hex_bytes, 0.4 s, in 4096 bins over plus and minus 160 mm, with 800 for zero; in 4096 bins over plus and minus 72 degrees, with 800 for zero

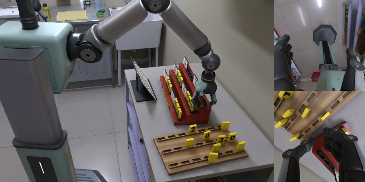R 311 709 888, 1 100 -1, -92 1 39, 19, tips 0 -20 145, 23 18 147, 0 18 147, -23 18 147. L -555 456 1288, 0 100 0, 100 0 -9, 126, tips 0 76 145, 23 -74 147, 0 -74 147, -23 -74 147. Base. Camera 890, 0 57 82, 100 0 0

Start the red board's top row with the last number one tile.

B2F5149767F3802AF8D8D800800800800800800800800800800800800801804800800800800000800800800800800800800800800800800800800800800
